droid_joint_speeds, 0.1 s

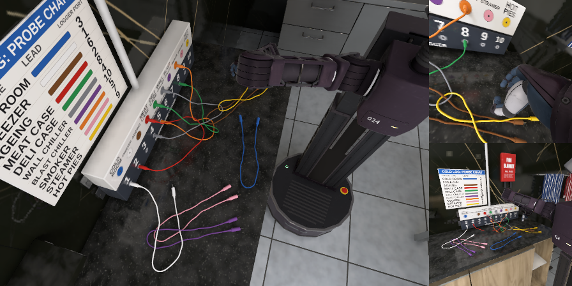R joints 114 45 99 137 -37 -65 -80, 42 -538 93, 27 -15 -95, -47 -88 0, 13, tips 14 22 90, 15 57 92, 5 37 62, -8 34 56, -18 33 50. Torso joints 737. Base. Camera 758 -249 903, -43 -25 -87, -45 89 -3

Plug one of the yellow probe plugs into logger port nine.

[0.05, -0.21, 0.10, 0.10, 0.26, 0.58, 0.45, 0.84, 0.000, 0.000, 0.000, 0.000, 0.000, 0.000, 0.000, 0.000, 0.000, 0.000, 0.000, 0.000, 0.000, 0.000, 0.000, 0.000, 0.000, 0.000, 0.00]
